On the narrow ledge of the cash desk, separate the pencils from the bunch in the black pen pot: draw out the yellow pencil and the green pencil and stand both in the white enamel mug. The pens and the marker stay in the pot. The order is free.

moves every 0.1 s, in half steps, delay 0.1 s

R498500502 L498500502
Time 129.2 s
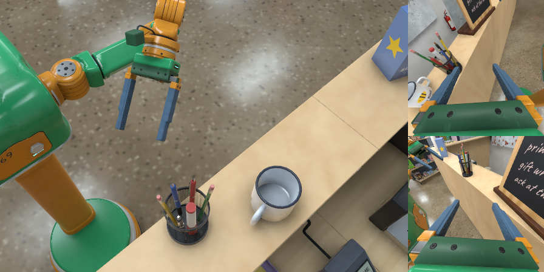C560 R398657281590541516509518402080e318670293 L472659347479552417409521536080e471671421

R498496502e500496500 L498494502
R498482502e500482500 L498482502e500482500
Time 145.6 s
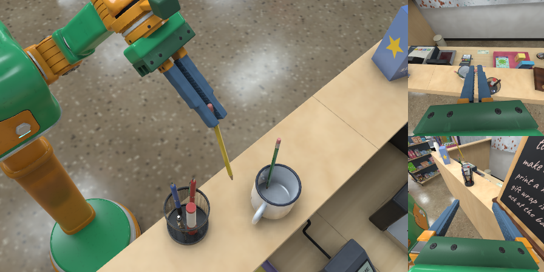C560 R398636281590541516510518402080e318649293 L506612326560563452437500422007e462615386

L496500503
hold
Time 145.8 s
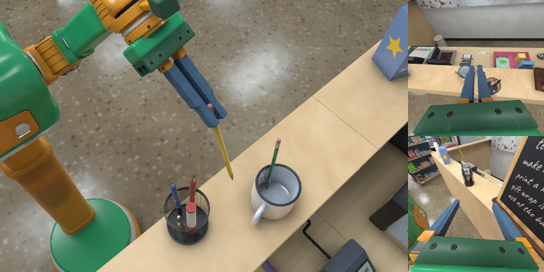C560 R398636280590541516509518402080e318649293 L506612326561563452437501422007e462615385

L501500504498500500500
hold
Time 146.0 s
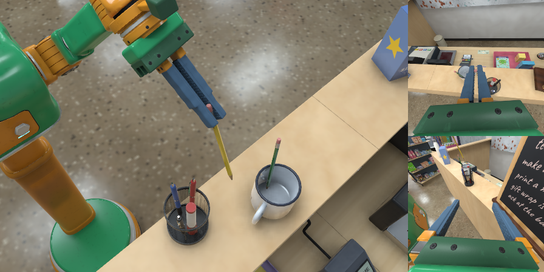C560 R398636280590541516510518402080e318649293 L506612326561563452437501422007e462615386

hold
L520514510502496500500
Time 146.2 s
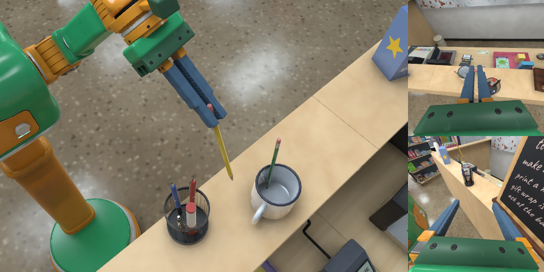C560 R398636280590541516510518402080e318649293 L506612326561563451437500422007e462615386

L544528515504490497500
L566538521504484497500
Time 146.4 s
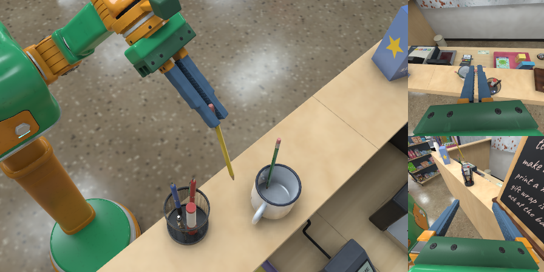C560 R398636280590541516510518402080e318649293 L508613327561563453438501421007e463615386

L574546523504482497500
L567558517506486501500
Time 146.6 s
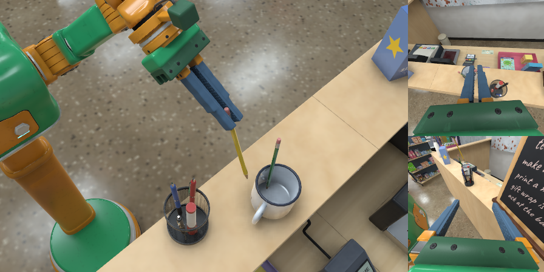C560 R398636280590541516510518402080e318649293 L514618328564563457443503418007e465618386

L552568506509492506500
L533580493513496512500
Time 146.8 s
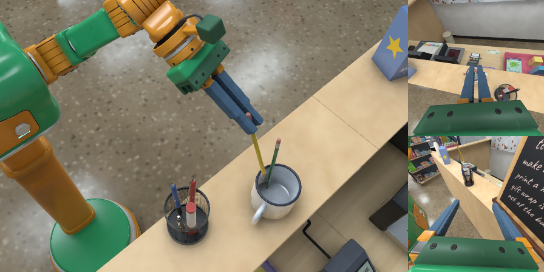C560 R398636280590541516509518402080e318649293 L522624330566564462447504415007e468620387

L518586486515500515500
L509582484513502516500
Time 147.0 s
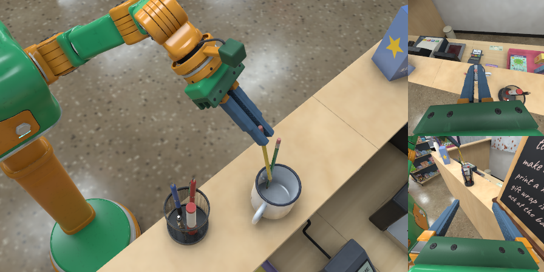C560 R398636281590541516509518402080e318649293 L526632329564569466448506415007e469623385

L505574487511502514500
L503558493508502511500
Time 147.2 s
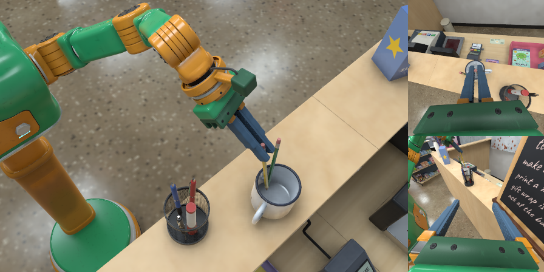C560 R398636280590541516509518402080e318649293 L528641327560574470448508415007e471626382

L500538498504502507500
L498518500
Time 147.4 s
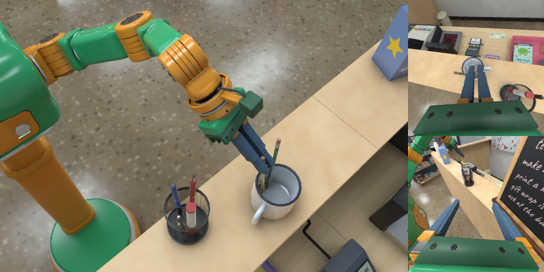C560 R398636280590541516509518402080e318649293 L528648326556578472447508416007e471628380

L496506503500500502500
hold
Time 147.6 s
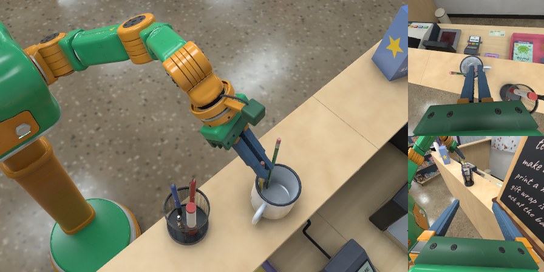C560 R398636280590541516509518402080e318649293 L528651325555579472446508416007e472629380

L498500502
hold
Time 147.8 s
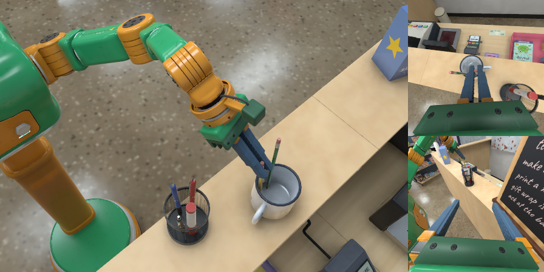C560 R398636281590541516509518402080e318649293 L528651326555579472446508416007e472629380

hold
hold
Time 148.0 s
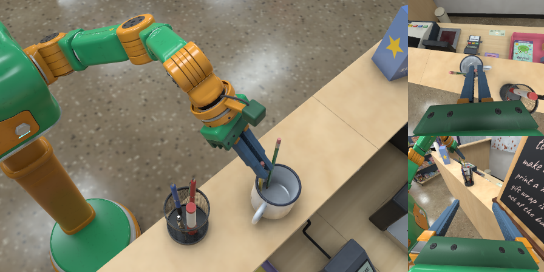C560 R398636280590541516509518402080e318649293 L528651325555579472446508416007e472629379

hold
L497500505
hold
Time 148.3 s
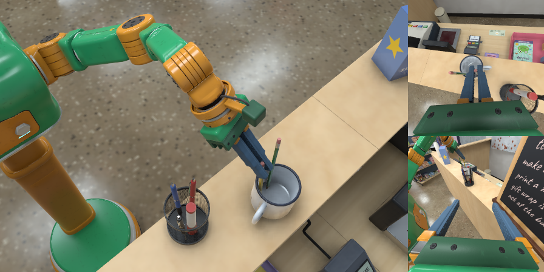C560 R398636280590541516510518402080e318649293 L528651325555579472446508416007e472629379

L497498505
hold
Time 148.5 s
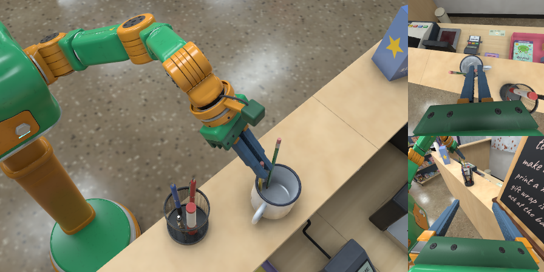C560 R398636280590541516510518402080e318649293 L528651326555579472446508416007e472629380

hold
hold
L498500502500500500528
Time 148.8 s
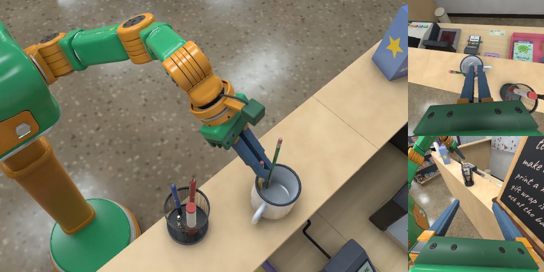C560 R398636280590541516510518402080e318649293 L528650326555579472446508416007e472629380

hold
hold
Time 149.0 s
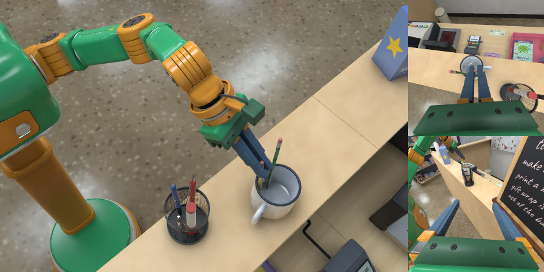C560 R398636280590541516510518402080e318649293 L528650326555579472446508416008e472629380

hold
L491486506500500498500
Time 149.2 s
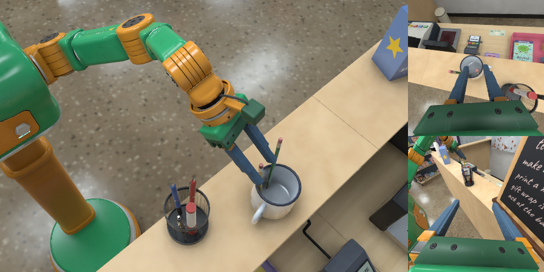C560 R398636280590541516509518402080e318649293 L528650326555579473446508416035e472629380

L480460512497500496500
L464442522495498495500
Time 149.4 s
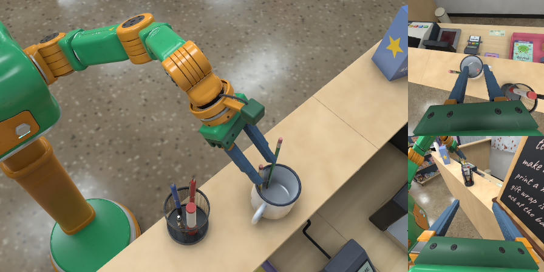C560 R398636280590541516509518402080e318649293 L527648326556578472446508416035e471627381

L445436532493496497500
L429446541494494499500
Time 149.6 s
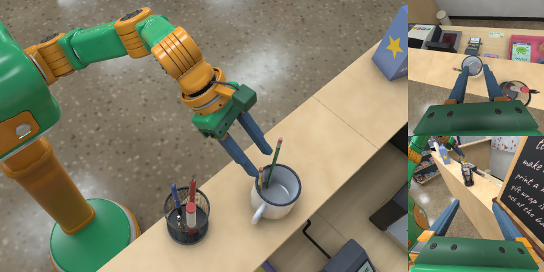C560 R398636280590541516510518402080e318649293 L524643327557577471447508416035e471626382

L418466546493490504500e491480545
L421482545493488507500
